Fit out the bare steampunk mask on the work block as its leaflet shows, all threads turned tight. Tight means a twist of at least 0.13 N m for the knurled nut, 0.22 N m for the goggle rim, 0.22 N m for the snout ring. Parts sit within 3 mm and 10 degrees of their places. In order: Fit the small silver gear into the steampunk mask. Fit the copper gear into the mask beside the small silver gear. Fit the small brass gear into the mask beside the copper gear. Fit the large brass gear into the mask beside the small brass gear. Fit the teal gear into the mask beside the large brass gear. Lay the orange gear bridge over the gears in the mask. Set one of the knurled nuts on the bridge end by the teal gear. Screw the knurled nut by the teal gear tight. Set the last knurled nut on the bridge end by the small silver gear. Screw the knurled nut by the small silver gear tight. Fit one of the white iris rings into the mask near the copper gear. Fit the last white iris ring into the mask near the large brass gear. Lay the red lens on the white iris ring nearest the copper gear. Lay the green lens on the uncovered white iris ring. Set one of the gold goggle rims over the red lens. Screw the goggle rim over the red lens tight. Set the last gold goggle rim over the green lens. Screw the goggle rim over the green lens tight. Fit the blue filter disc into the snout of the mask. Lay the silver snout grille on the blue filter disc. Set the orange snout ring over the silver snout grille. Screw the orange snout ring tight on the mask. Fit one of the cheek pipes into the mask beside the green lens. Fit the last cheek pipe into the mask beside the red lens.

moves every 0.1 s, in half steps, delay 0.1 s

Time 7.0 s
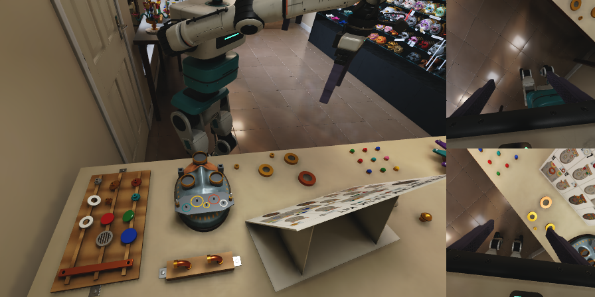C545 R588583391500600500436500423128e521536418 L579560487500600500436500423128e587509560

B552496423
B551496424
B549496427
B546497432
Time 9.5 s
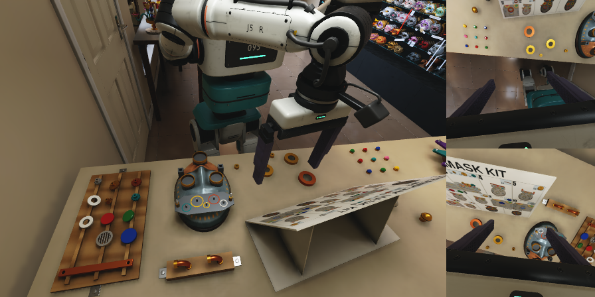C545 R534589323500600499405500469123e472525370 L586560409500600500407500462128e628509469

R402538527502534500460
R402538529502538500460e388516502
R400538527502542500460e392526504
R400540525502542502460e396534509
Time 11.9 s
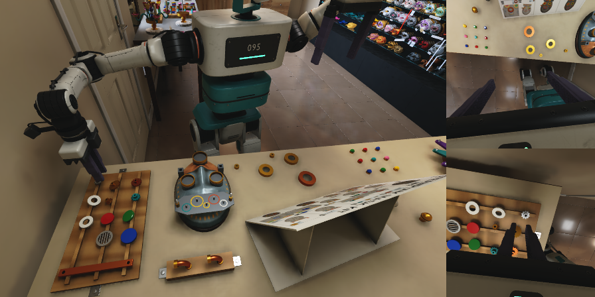C545 R405639356501600500485500599023e389582429 L586560409500600500407500462128e628509469

R484510503
R496504500
hold
hold
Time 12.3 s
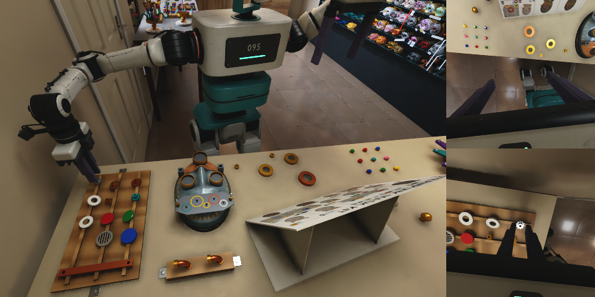C545 R401641356500600500485500599023e389582430 L586560409500600500407500462128e628509469

R500512500500502500500e502508500
R500522498
R500524498
R500522500
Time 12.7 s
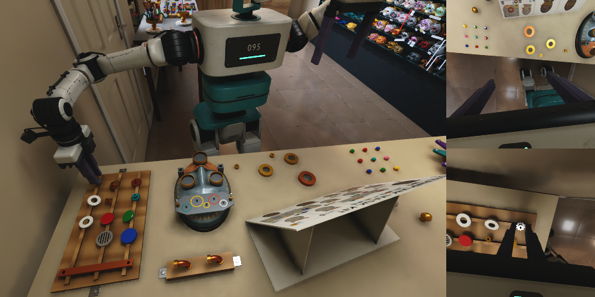C545 R401645356500600500486500599023e389583430 L586560409500600500407500462128e628509469

hold
hold
R500500498500500500486
hold
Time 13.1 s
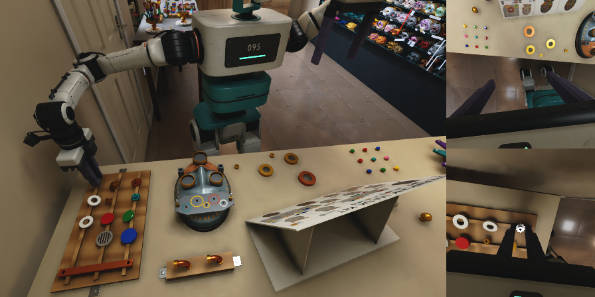C545 R401646356500600500486500599023e389583430 L586560409500600500407500462128e628509469

hold
hold
hold
R500500500500500500495
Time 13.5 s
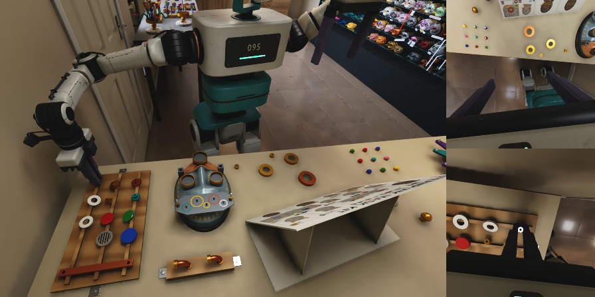C545 R401646356500600500486500599012e389583430 L586560409500600500407500462128e628509469

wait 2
R502480500500500500504
R508460499
R530452493
R557452485
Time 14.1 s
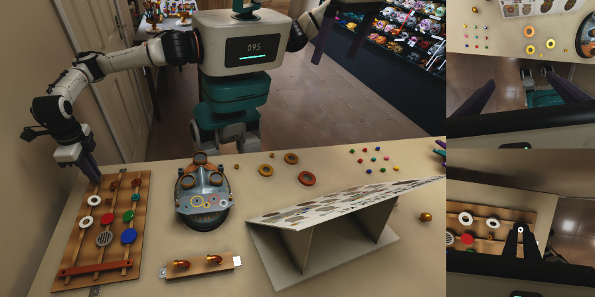C545 R404639356500600500486500599012e389581428 L586560409500600500407500462128e628509469

R580456479e502480454
R596464477e507478441
R600468475
R602468475
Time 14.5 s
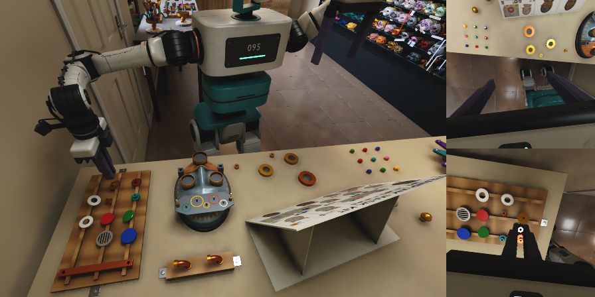C545 R424631350499600500486500599012e390575415 L586560409500600500407500462128e628509469

R602468475
R602466475
R600466475
R602468473
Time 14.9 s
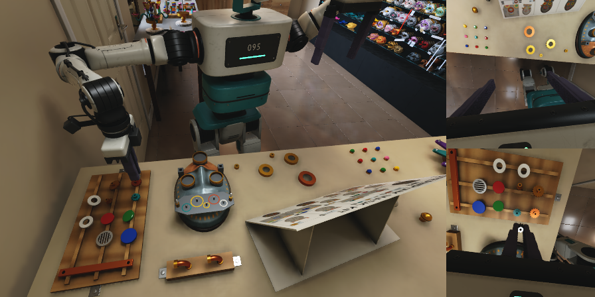C545 R447623345499600500486499599012e396563399 L586560409500600500407500462128e628509469

R604472472500498498500
R604478472e558444432
R604484472e566448436
R604490472e573458439
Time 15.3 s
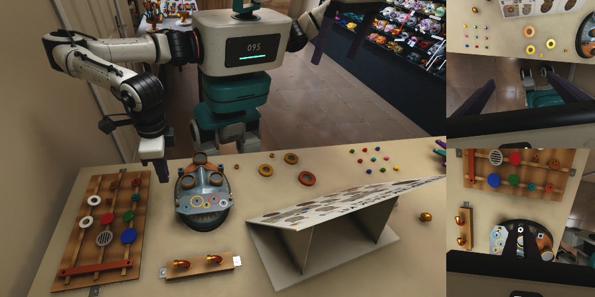C545 R470618339499600501485499599012e410550382 L586560409500600500407500462128e628509469

R606498472e581466440
R606500472e583472446
R604502474e586480452
R598504475e585488460
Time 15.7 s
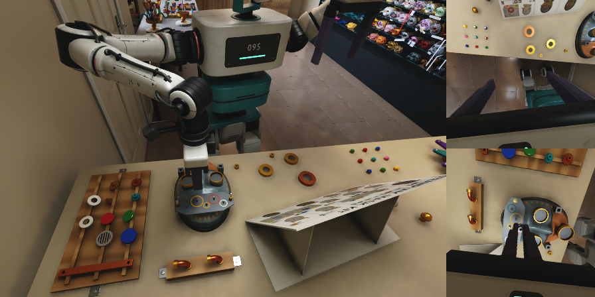C545 R494618333499600501485499599012e430544370 L586560409500600500407500462128e628509469

R578516479
R553530485
R525538492
R506536497
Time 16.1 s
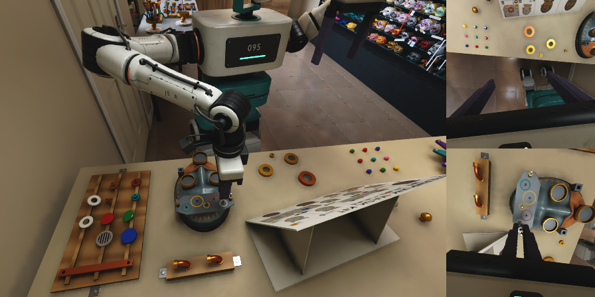C545 R507624330499600501485499599012e442545364 L586560409500600500407500462128e628509469

R498522500
hold
hold
hold
hold
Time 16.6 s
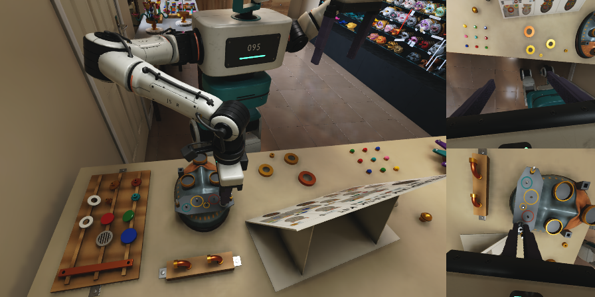C545 R507627330500600500485500599012e441546364 L586560409500600500407500462128e628509469

R500502498
R500506498
R500510500
R498510500
R498510500
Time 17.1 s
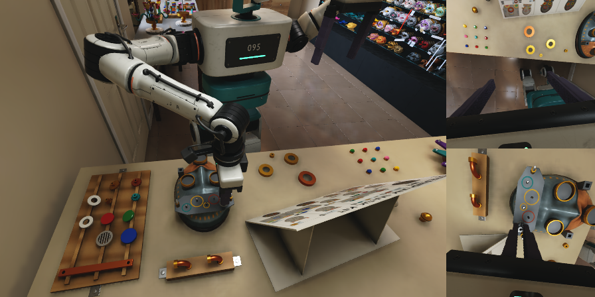C545 R506628329500600500485500599012e441547364 L586560409500600500407500462128e628509469

R500512500
R500512500
R500508500
hold
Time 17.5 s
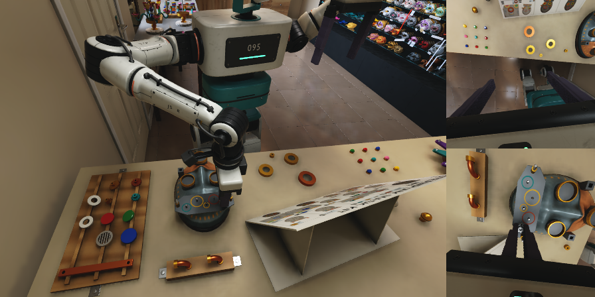C545 R506631329500600500485500599012e441548363 L586560409500600500407500462128e628509469

hold
hold
R500500500500500500510
R500500500500500500507
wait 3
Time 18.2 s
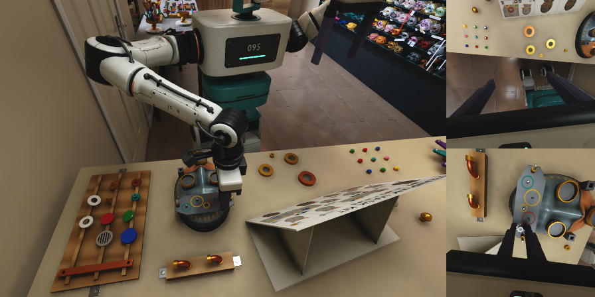C545 R506631329500600500485500599019e441548363 L586560409500600500407500462128e628509469

hold
R500488500
R500468500
R494456503
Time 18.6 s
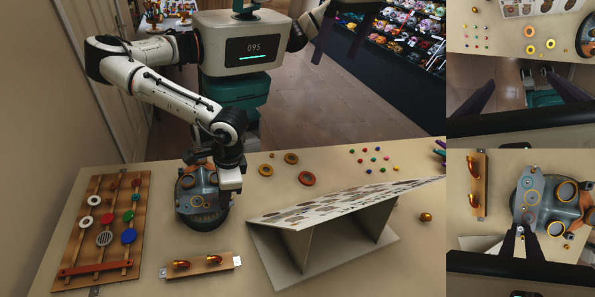C545 R506627329500600500485500599019e441547364 L586560409500600500407500462128e628509469

R484454505e481476514
R463464513500500500504
R434478524
R413490532500502500500
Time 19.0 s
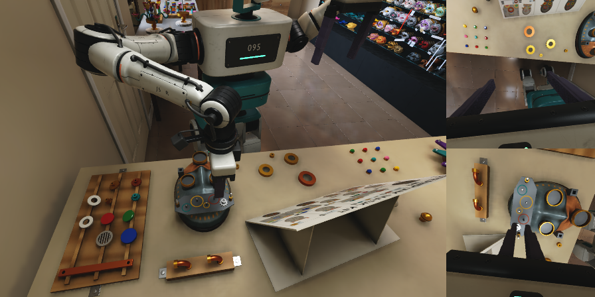C545 R498619332500600500485500599019e432544368 L586560409500600500407500462128e628509469

R403498537500504500500
R403502535
R407502535502504502500
R422506529
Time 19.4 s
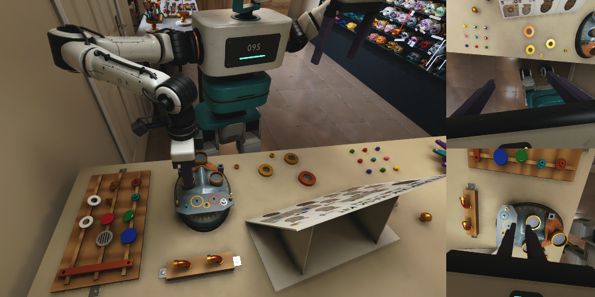C545 R477619340500600500488500599023e412550380 L586560409500600500407500462128e628509469

R444508521
R455512516500502502500
R455516516
R446526521500502500500
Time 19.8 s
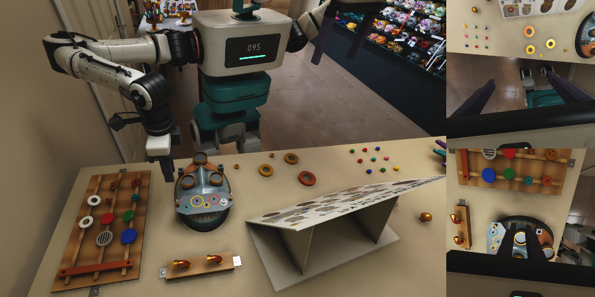C545 R465622345500600500489500599023e404556388 L586560409500600500407500462128e628509469

R428538525500502500500
R416546530502504500500
R413548532
R417546532500502502500
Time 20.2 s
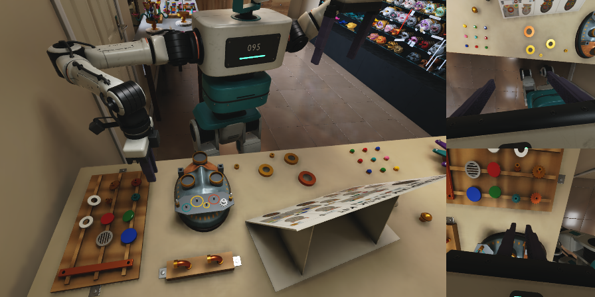C545 R447632351501600500491500600023e393567404 L586560409500600500407500462128e628509469

R424544529e476552572
R440536524500502502500
R461526514
R479516508
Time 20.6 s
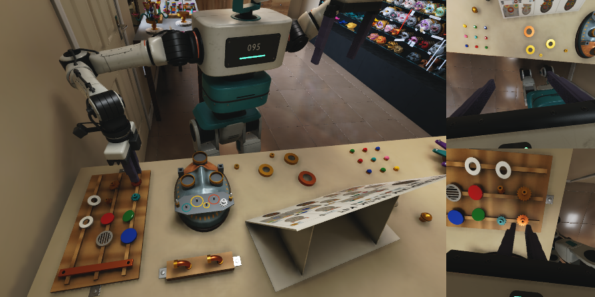C545 R434640356500600500492500600023e390576417 L586560409500600500407500462128e628509469

R492506503
hold
hold
R500512498
R500524498
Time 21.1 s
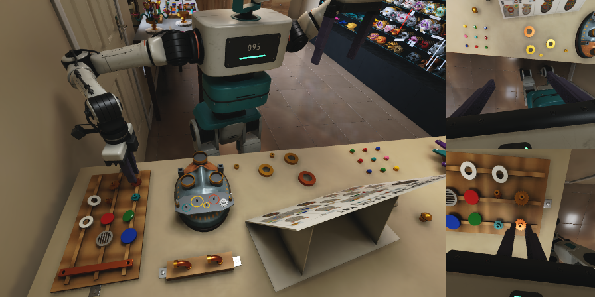C545 R433641356500600500493500600023e389576417 L586560409500600500407500462128e628509469

R502526500
R502522500
R500512500
hold
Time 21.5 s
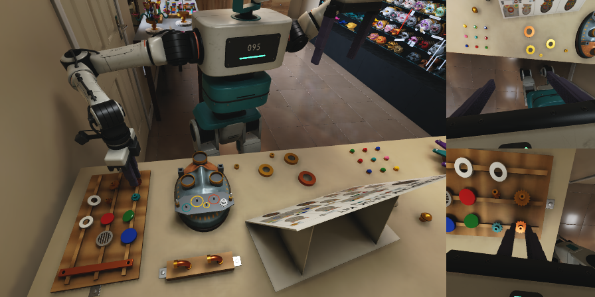C545 R433646356500600500493500600023e389575417 L586560409500600500407500462128e628509469

hold
R500500500500500500486
hold
hold
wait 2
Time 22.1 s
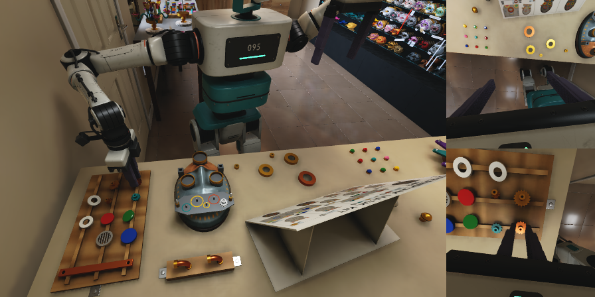C545 R433646356500600500493500600012e389575417 L586560409500600500407500462128e628509469

hold
R500500500500500500495
hold
R500500500500500500504
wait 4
R502482500
R506462497
R523448492
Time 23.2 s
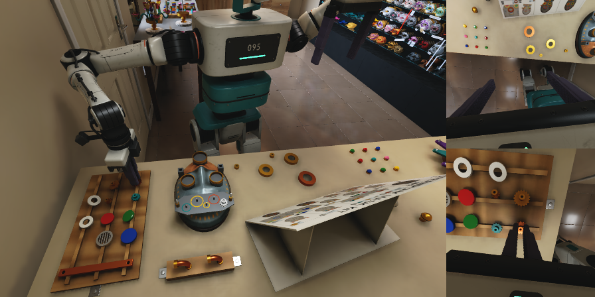C545 R434643356500600500493500600012e390575417 L586560409500600500407500462128e628509469

R543442484
R564444476500498500500
R578448471
R583450468500496498500
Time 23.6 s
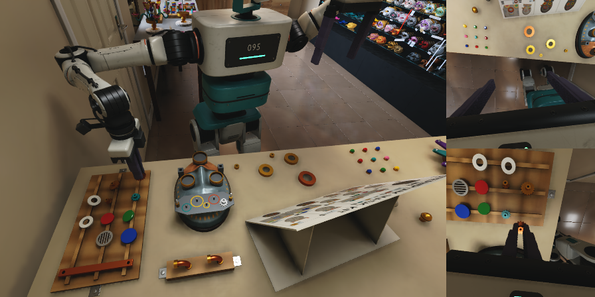C545 R445631352499600500492500600012e394567404 L586560409500600500407500462128e628509469

R584450470500496498500
R574458473500496500500
R562466478
R547476484500498498500
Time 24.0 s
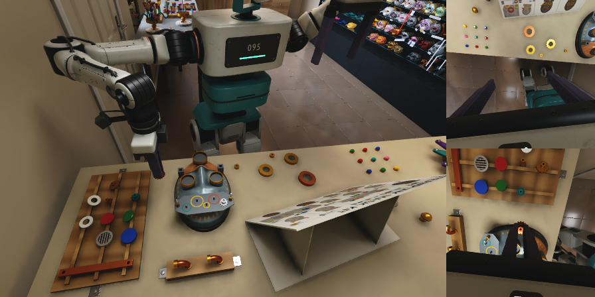C545 R462621346499600500489500599012e403556389 L586560409500600500407500462128e628509469

R535486487
R543490484500498498500e531472471
R560492476
R578496471500496500500
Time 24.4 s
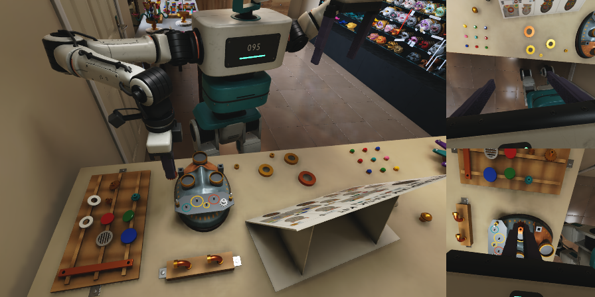C545 R472618342500600500488500599012e411550382 L586560409500600500407500462128e628509469

R589500468
R591502468498498498500
R586506470498498498500
R566520476
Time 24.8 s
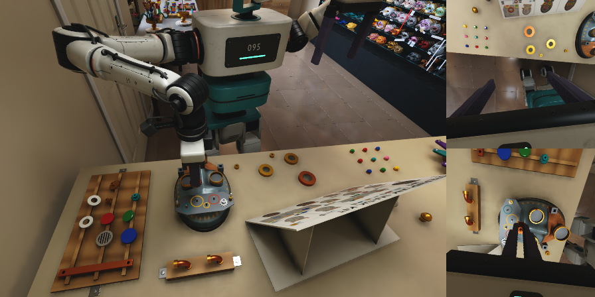C545 R492618335500600500486500599012e428545370 L586560409500600500407500462128e628509469

R541532484e540500480
R517536492
R504532498
R498520500
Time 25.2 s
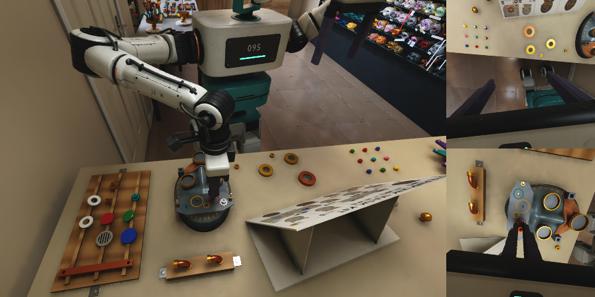C545 R500624332500600500485500599012e434547367 L586560409500600500407500462128e628509469

hold
hold
hold
R500500500
R502504500
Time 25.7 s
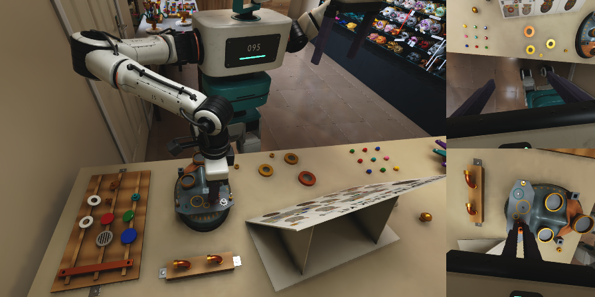C545 R499626332500600500485500599012e433547367 L586560409500600500407500462128e628509469

R502506500
R500508500
R500508500
R500510500
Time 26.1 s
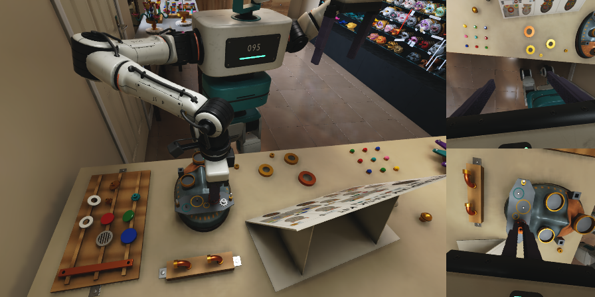C545 R500628332500600500485500599012e434548367 L586560409500600500407500462128e628509469

R500510500
R500508500
R500508500
R500508500
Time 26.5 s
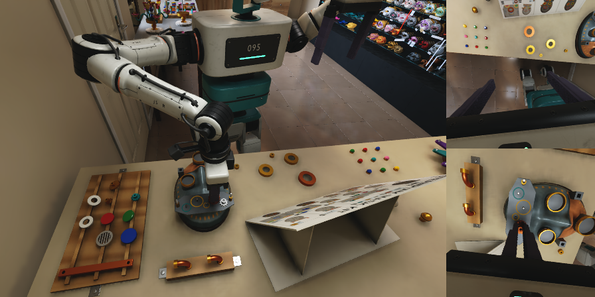C545 R500630332500600500485500599012e434548366 L586560409500600500407500462128e628509469

R500506500
hold
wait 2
R500500500500498500510
R500500500500500500507
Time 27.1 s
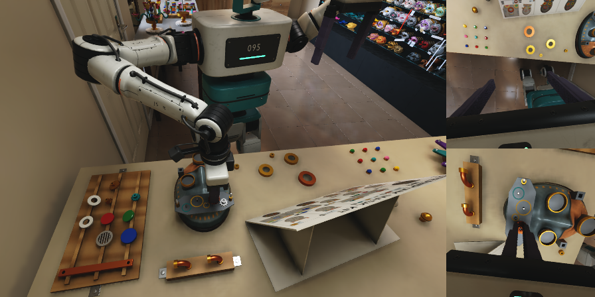C545 R500631332500600500485500599012e434549366 L586560409500600500407500462128e628509469

hold
hold
hold
hold
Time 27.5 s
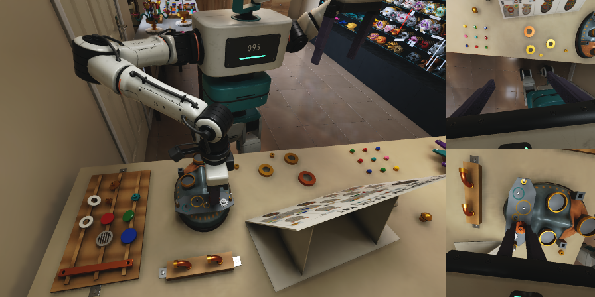C545 R500631332500600500485500599019e434549366 L586560409500600500407500462128e628509469

R500490500
R500470500
R494454501
R482452502
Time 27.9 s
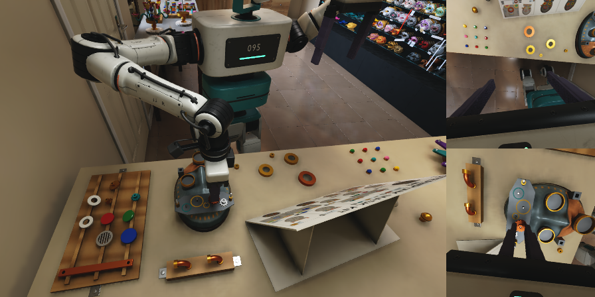C545 R499625332500600500485500599019e433547367 L586560409500600500407500462128e628509469

R458464504500498500504
R426478505e443500531
R404490507e428508543
R394498508e424518549
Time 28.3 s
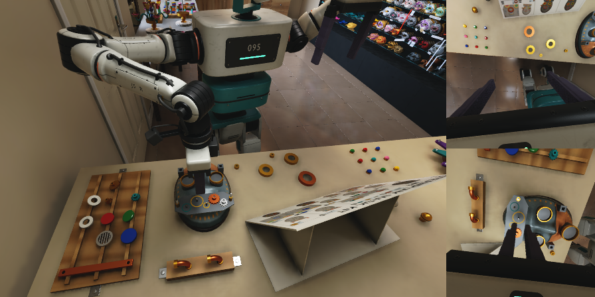C545 R484619333501600500484501599023e421547374 L586560409500600500407500462128e628509469

R392506508
R392510508
R392520508
R396528507
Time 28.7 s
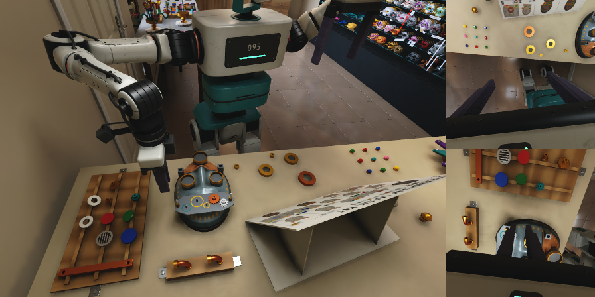C545 R460621335501600499484501599023e405555387 L586560409500600500407500462128e628509469

R398536507
R400542507
R400544507
R400542507
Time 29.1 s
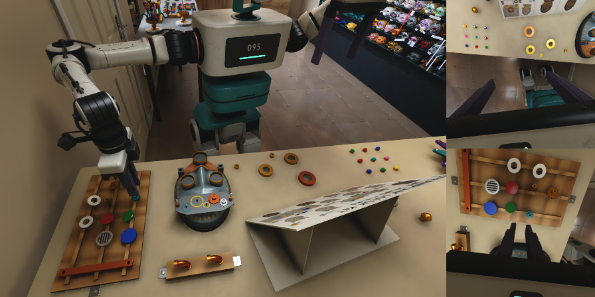C545 R437630337501600500484500599023e395564400 L586560409500600500407500462128e628509469

R404540507
R412540506
R432536504
R456530502e497514514
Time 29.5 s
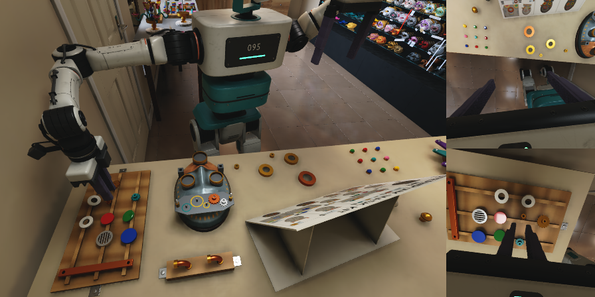C545 R419639338501600500484500599023e392569408 L586560409500600500407500462128e628509469

R478520500
R492508501500502502500
hold
hold
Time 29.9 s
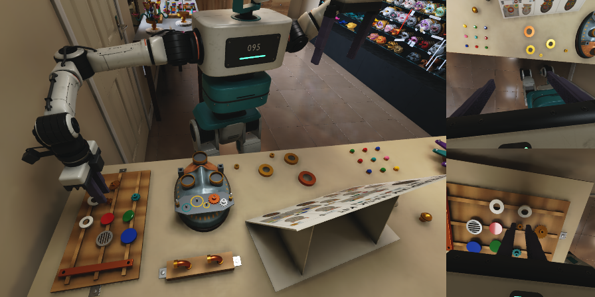C545 R416642338500600500485500599023e391570409 L586560409500600500407500462128e628509469

hold
R502510498
R504520498500498500500
R504522500
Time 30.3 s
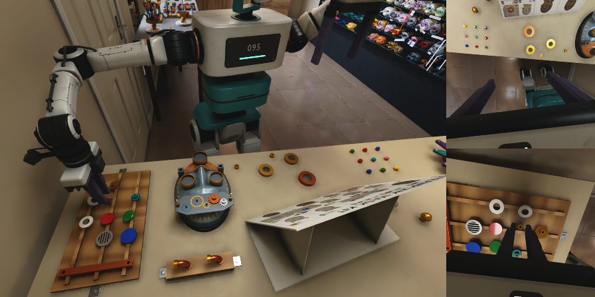C545 R416644338500600500485500599023e392570409 L586560409500600500407500462128e628509469

R502518500
R500510500
R500504500
hold
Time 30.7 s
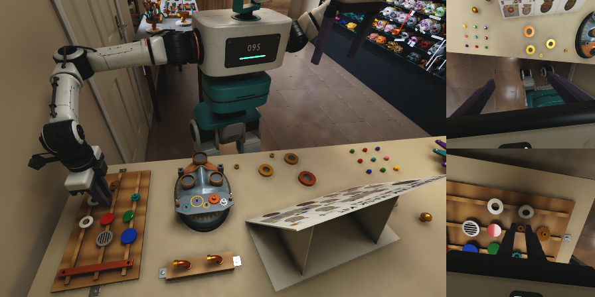C545 R416647338500600500484500599023e392570408 L586560409500600500407500462128e628509469

R500500500500500500486
hold
hold
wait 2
R500500500500500500495
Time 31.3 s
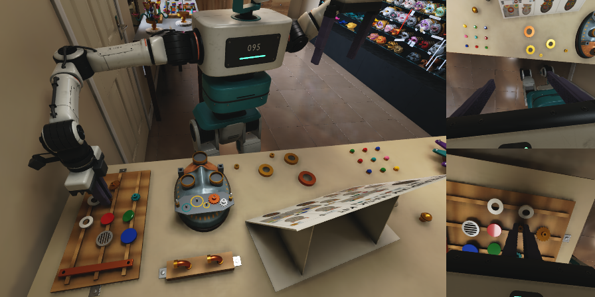C545 R416647338500600500484500599012e392570408 L586560409500600500407500462128e628509469

hold
hold
R500500500500500500504
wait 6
R512492503
R526486504
R531488505
R529492505
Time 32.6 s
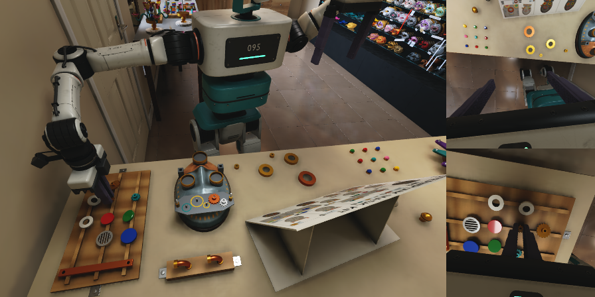C545 R420645339500600500484500599012e392569408 L586560409500600500407500462128e628509469

R516500503
R506506501
R500508500
R498506500
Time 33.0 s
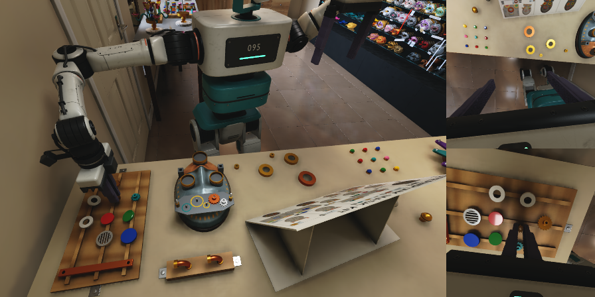C545 R423645339500600500484500599012e392569407 L586560409500600500407500462128e628509469

hold
R498502500
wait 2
R500482500
R506460499
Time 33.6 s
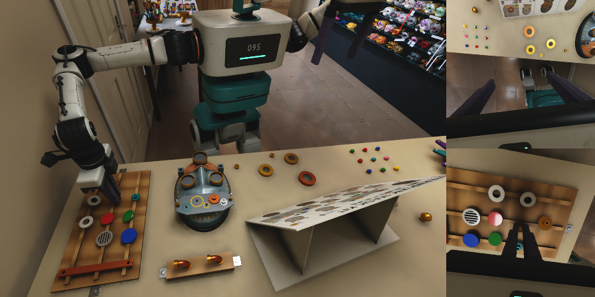C545 R423645339500600500484500599012e392569407 L586560409500600500407500462128e628509469

R532446495
R561440488
R583442486500498500500
R593448485
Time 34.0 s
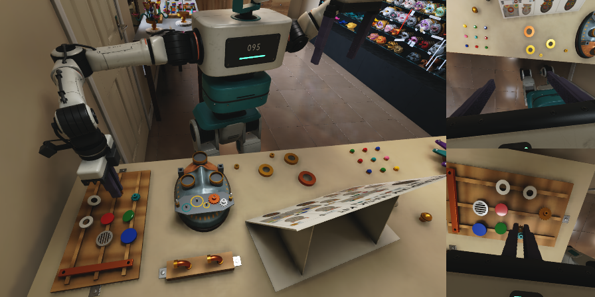C545 R432633338500600500484500599012e395565401 L586560409500600500407500462128e628509469

R595450485500496500500
R597452483e543454440
R599458483500498498500e551448439
R601462483500498498500e557454441
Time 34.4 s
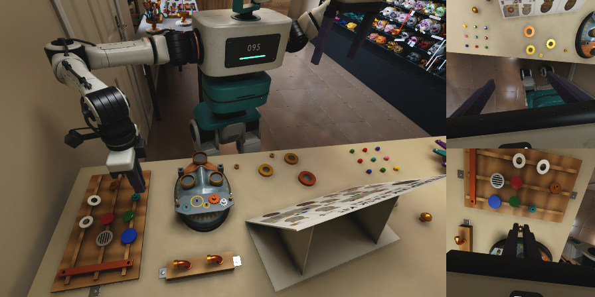C545 R454622334499600500482500598012e404555387 L586560409500600500407500462128e628509469

R605476484500496498500
R607488482
R607496482500498498500
R603504483
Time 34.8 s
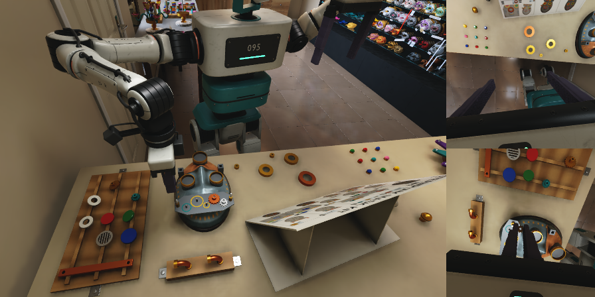C545 R477617330500600500480500598012e420548374 L586560409500600500407500462128e628509469

R585516484500498498500e567486462
R559526489
R530534495
R508536499
